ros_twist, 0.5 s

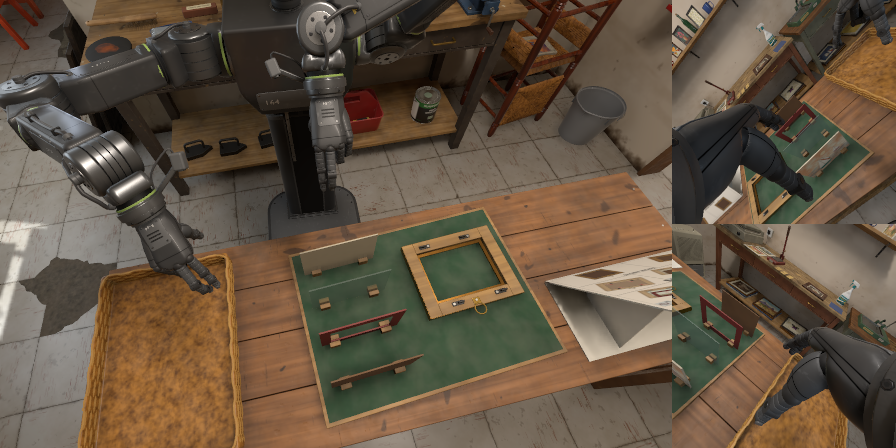R 542 -189 291, -7 23 -97, 97 26 -1, 81, tips 13 -11 103, 20 89 104, 5 90 105, -9 34 56, -18 33 50. L 410 31 346, 0 0 -100, -100 0 0, 81, tips 13 11 103, 20 -89 104, 5 -90 105, -8 -34 56, -18 -33 50. Base. Camera 795 1 808, -49 6 -87, 14 99 -1

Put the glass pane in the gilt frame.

right_twist: {linear: {x: 0.017, y: 0.028, z: 0.032}, angular: {x: -0.35, y: -0.12, z: 0.06}}
right_gripper: {position: 0.081}
right_thumb: {thumb_x: 0.000, thumb_y: 0.000, thumb_z: 0.000}
right_index: {index_x: 0.000, index_y: 0.000, index_z: 0.000}
right_middle: {middle_x: 0.000, middle_y: 0.000, middle_z: 0.000}
right_ring: {ring_x: 0.000, ring_y: 0.000, ring_z: 0.000}
right_little: {little_x: 0.000, little_y: 0.000, little_z: 0.000}
left_twist: {linear: {x: 0.000, y: 0.001, z: 0.000}, angular: {x: 0.00, y: 0.00, z: 0.00}}
left_gripper: {position: 0.081}
left_thumb: {thumb_x: 0.000, thumb_y: 0.000, thumb_z: 0.000}
left_index: {index_x: 0.000, index_y: 0.000, index_z: 0.000}
left_middle: {middle_x: 0.000, middle_y: 0.000, middle_z: 0.000}
left_ring: {ring_x: 0.000, ring_y: 0.000, ring_z: 0.000}
left_little: {little_x: 0.000, little_y: 0.000, little_z: 0.000}
cmd_vel: {linear: {x: 0.000, y: 0.000}, angular: {z: 0.000}}
